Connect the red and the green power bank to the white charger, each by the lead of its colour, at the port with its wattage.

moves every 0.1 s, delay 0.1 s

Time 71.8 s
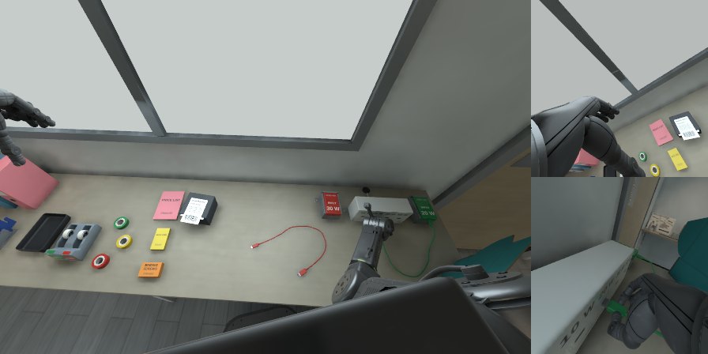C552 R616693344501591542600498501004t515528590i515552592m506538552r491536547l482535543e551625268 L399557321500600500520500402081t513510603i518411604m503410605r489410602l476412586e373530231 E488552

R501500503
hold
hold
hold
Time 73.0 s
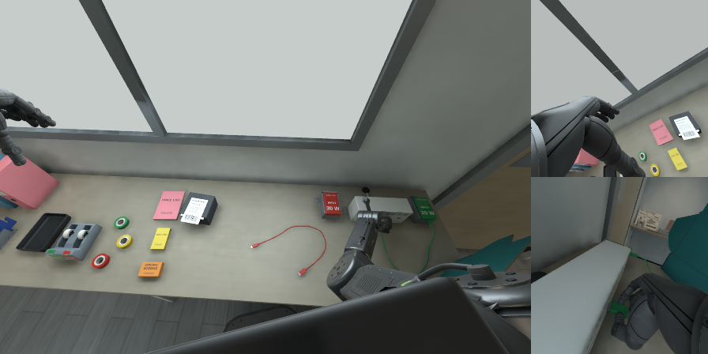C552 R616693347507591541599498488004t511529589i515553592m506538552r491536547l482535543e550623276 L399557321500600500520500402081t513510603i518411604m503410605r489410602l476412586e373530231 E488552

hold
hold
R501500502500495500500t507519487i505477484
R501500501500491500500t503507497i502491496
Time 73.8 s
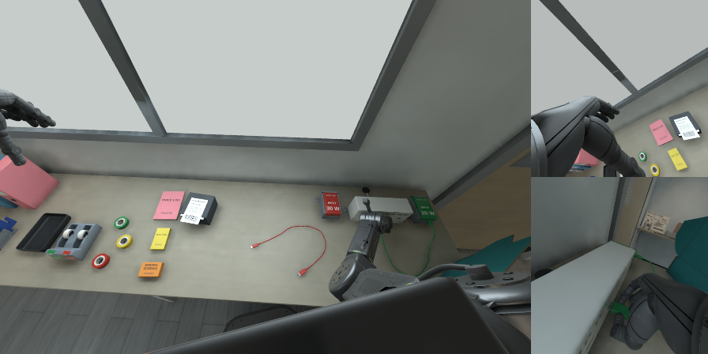C552 R616693347504591541600498495006t511528589i515554593m506538552r491536547l482535543e550624273 L399557321500600500520500402081t513510603i518411604m503410605r489410602l476412586e373530231 E488552

R501500493500500501500t500496500i500504500
R501500488
R501501485500501502500t502497500i500500499m500499504r500499503l500500502
R501501485t502499501m500498506l500499503e501503486
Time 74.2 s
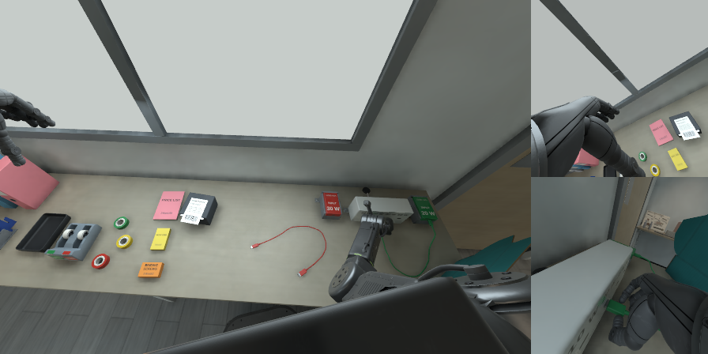C552 R616693344503591541600499495011t511524589i515558593m506538552r491536547l482535543e550625271 L399557321500600500520500402081t513510603i518411604m503410605r489410602l476412586e373530230 E488552

R500501489t503499501i500498499m500499506r500498506l500498505e504503487
Rm500500505l500499503e505502491
Rm500500504r500500503l500500503
Rr500500503
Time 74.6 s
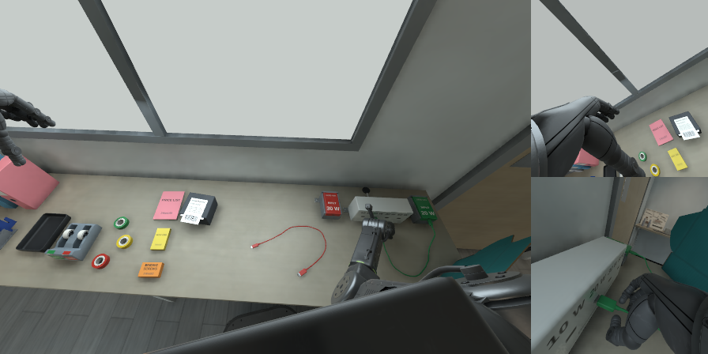C552 R616694341503591541600500494011t514523590i515556592m506536560r491534553l481533547e551626267 L399557321500600500520500402081t513510603i518411604m503410605r489410602l476412586e373530231 E488552

R501500499m500500502r500500502
Rl501500501
Rr500500501
Rt500502500i500497500l501499501
R502500499t500505500i500495500
R503501499
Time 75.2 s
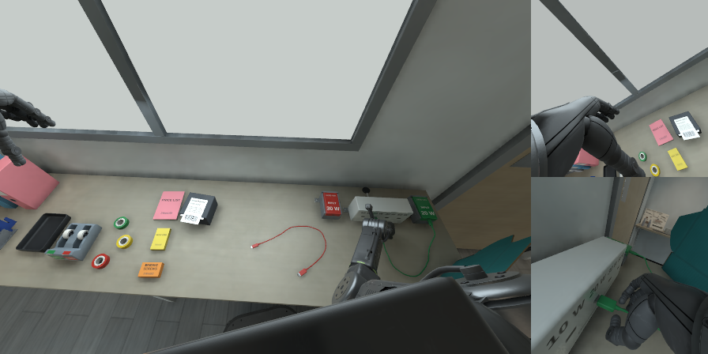C552 R616694341503591541600500494009t514524590i515555592m506536562r491534555l482533550e551626267 L399557321500600500520500402081t513510603i518411604m503410605r489410602l476412586e373530231 E488552

Ri500495500
R501500500i500495500
R499499500t500501500i500495500
R498499501t500502500i500495500
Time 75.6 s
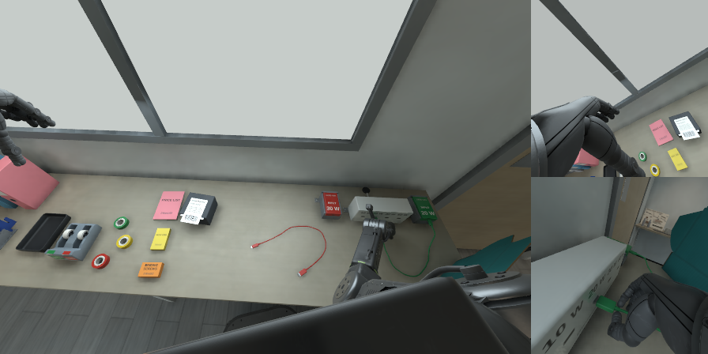C552 R616694341503591541600500494002t514528590i515549592m506536562r491534556l482533550e552626267 L399557321500600500520500402081t513510603i518411604m503410605r489410602l476412586e373530231 E488552

R498500503t501503500i501495500
R499500506t500504500i500500499
R499500508t500504500i500501499
R499499510t500504500
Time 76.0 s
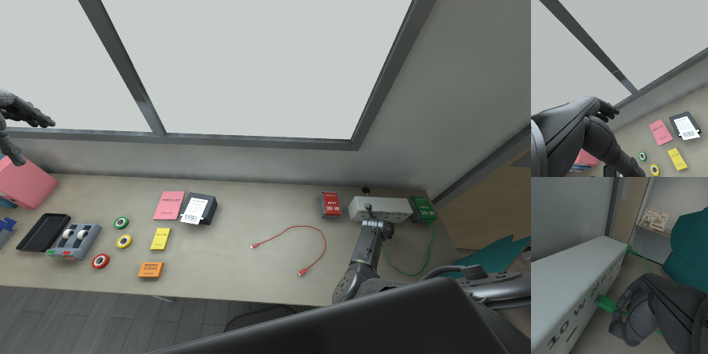C552 R616694342503591541600500494000t514531590i515547592m506536562r491534556l482533550e551626268 L399557321500600500520500402081t513510603i518411604m503410605r489410602l476412586e373530231 E488552

R500499511t501504500
R500500510t501501500i500499500
Rt502509495i502489495m500500499r500500499l500500499
Rt504519486i504480486m500500497r500500497l500500498
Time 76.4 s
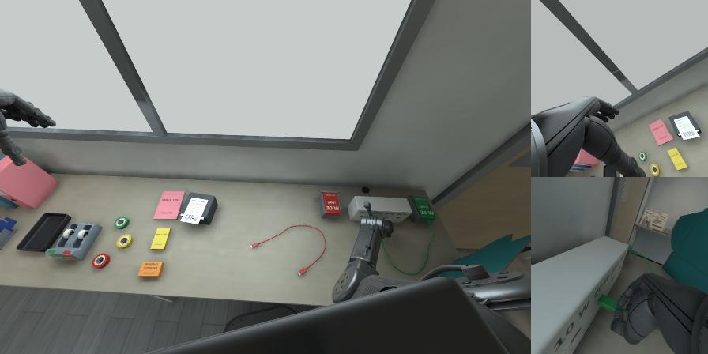C552 R616694344503591541600500494000t513534590i515549591m506536562r491534556l482533550e552625271 L399557321500600500520500402081t513510603i518411604m503410605r489410602l476412586e373530232 E488552

Rt506525478i506475478l501500498
Rt506524479i506476479m500500497l501500498
Ri506477481m500500497r500500498l501501498
R501499508t506523480m500500498l500500499
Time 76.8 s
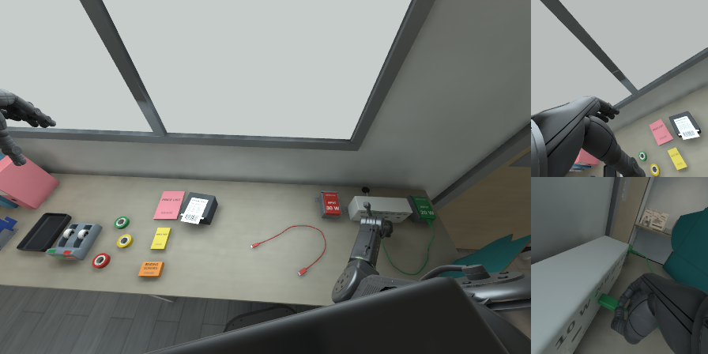C552 R615694344503591541600500494000t514535589i516547590m506536559r492534553l483533547e552625271 L399557321500600500520500402081t513510603i518411604m503410605r489410602l476412586e373530232 E488552

R501499503t504516488i504483488m499500500r500500499
R500499498t502501498i501497497m500500502r500500502l500500501
R500499497t500489502i499508501m500500502r500500502l500500503
Rt500486502i498510501m500500502
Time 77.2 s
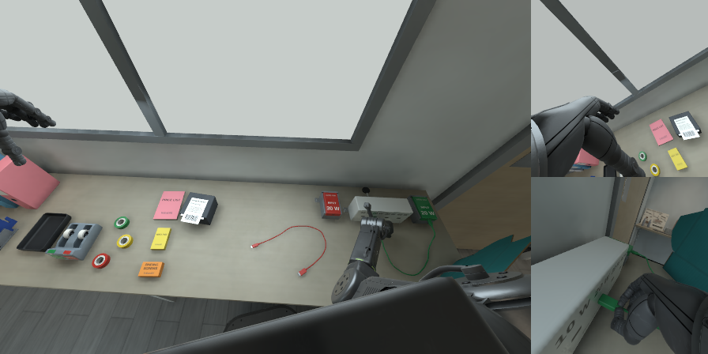C552 R615694342503591541600500494000t514534589i516548590m505536559r492533553l482533547e551625269 L399557321500600500520500402081t513510603i518411604m503410605r489410602l476412586e373530231 E488552

Rt500485503i498511502m500500502r500500502
Rt500491501i499506501m500500503l500500501
Rt500498500i500501501
Rt500502499i500499500
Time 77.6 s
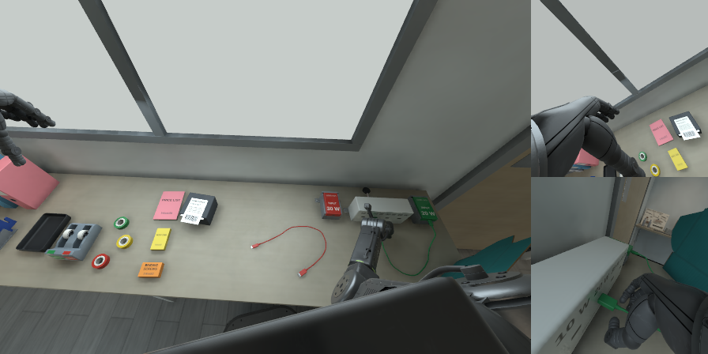C552 R615694342503591541600500494015t514519591i514558592m505536561r492533555l482533550e551626267 L399557321500600500520500402081t513510603i518411604m503410605r489410602l476412586e373530231 E488552

hold
hold
Ri500499500
R500498499t500498500i500502500
R496489496500499500500e501503486
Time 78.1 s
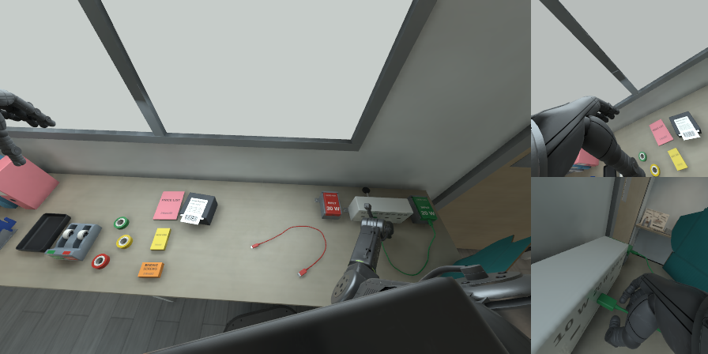C552 R615694342503591541600500494013t514522590i514557592m505536562r492533555l482533550e551626267 L399557321500600500520500402081t513510603i518411604m503410605r489410602l476412586e373530231 E488552

R489479493500496500500e504505470
R479475487501486500500e515505447
R469477482501475500500e531500432
R462483479500467501500e548492427
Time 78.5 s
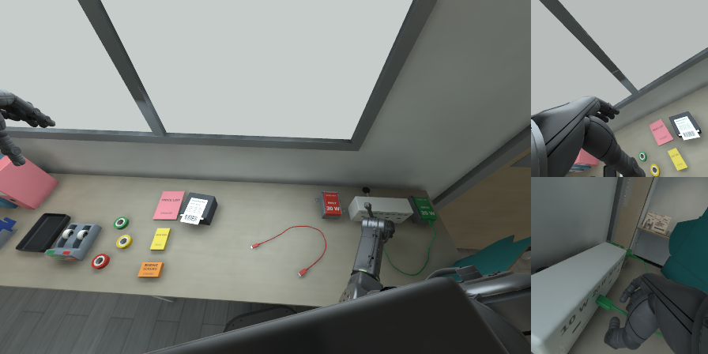C552 R612688340501591542600499500016t514520590i514559592m505536562r492533555l482533550e552627258 L399557321500600500520500402081t513510603i518411604m503410605r489410602l476412586e373530230 E488552

R457489477500464501500e558483434
R456495476500463502500e556478446
R456498476500463502500e551475458
R457499477500463502500e547474469
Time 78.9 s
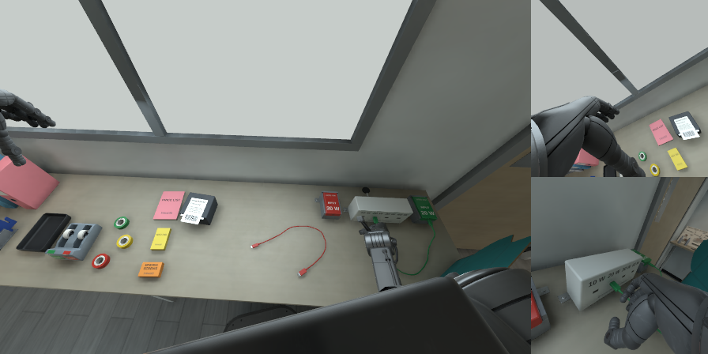C552 R597683333485591538591498540016t514520590i514559592m505536562r492533555l482533550e569623235 L399557321500600500520500402081t513510603i518411604m503410605r489410602l476412586e373530231 E488552

R458499477500464501500e547472479
R458501477500464501500
R458502477500464501500
R459505477500464501500
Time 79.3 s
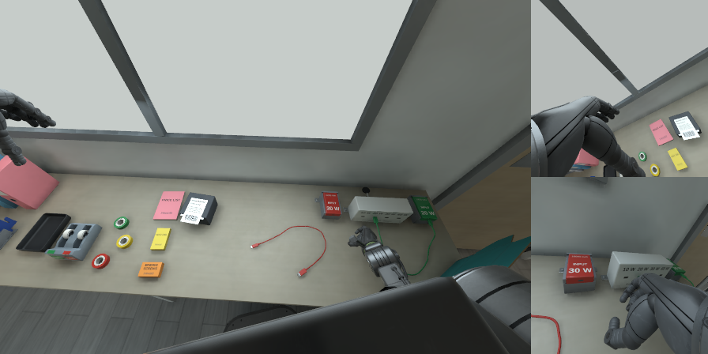C552 R581683324469591527565499576016t514520590i514559592m505536562r492533555l482533550e585614225 L399557321500600500520500402081t513510603i518411604m503410605r489410602l476412586e373530231 E488552

R459506477500464501500
R459507477500464501500
R459508478500464501500
R460511478500464501500
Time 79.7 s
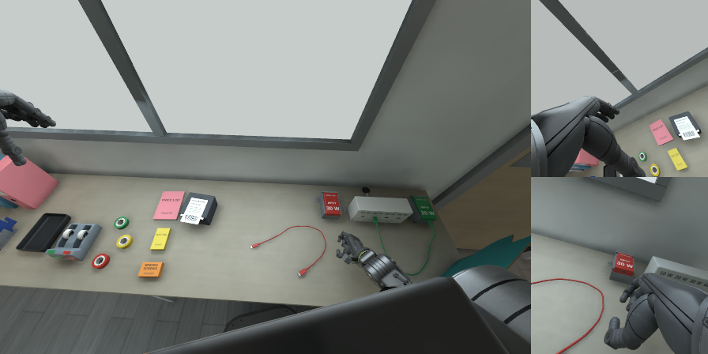C552 R564685316460591512526499597016t514520590i514559592m505536562r492533555l482533550e599605230 L398557321500600500520500402081t513510603i518411604m503410605r489410602l476412586e373530231 E488552

R461513478500464501500
R462516479499464501500
R464518480499465501500
R470521482499468500500
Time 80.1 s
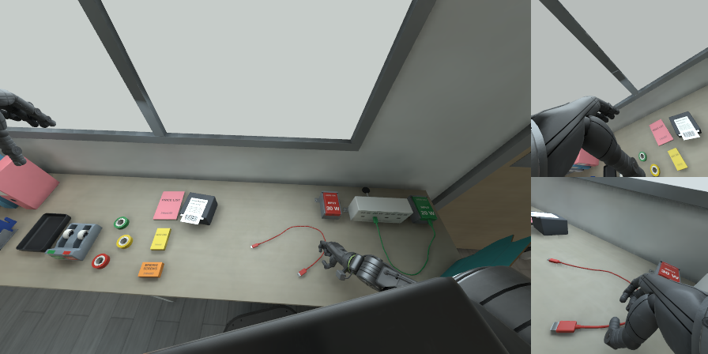C552 R549689308458591493482499598016t514520590i514559592m505536562r492533555l482533550e608601246 L398557321500600500520500402081t513510603i518411604m503410605r489410602l476412586e373530231 E488552

R477523486500473500500
R485522491500483500500
R492519495500491500500
R496512497
